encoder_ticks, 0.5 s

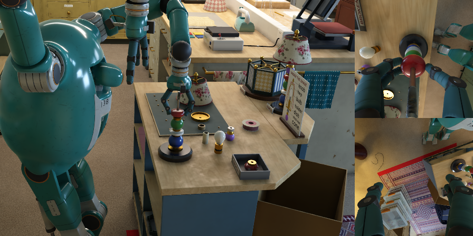R joints 13 147 13 103 -31 90 112, 308 -315 1248, 0 0 -100, 0 100 0, 126, tips 0 -75 146, 12 74 147, -12 74 147. L joints 109 55 -101 116 -80 66 -87, 385 113 948, 0 0 -100, -97 -26 0, 46, tips 0 32 145, 12 -31 146, -12 -31 147. Torso joints 485. Base. Camera 533 -1457 1651, -8 90 -42, 99 12 6
2192,3723,2198,3223,1699,3073,3321,126,0,-75,146,12,74,147,-12,74,147,3286,2668,902,3365,1141,2802,1061,46,0,32,145,12,-31,146,-12,-31,147,485,0,0,2048

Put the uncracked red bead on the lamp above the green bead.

2190,3723,2198,3223,1699,3073,3320,126,0,-75,146,12,74,147,-12,74,147,3283,2665,894,3366,1133,2792,1064,31,0,28,145,12,-28,146,-12,-28,146,485,0,0,2048
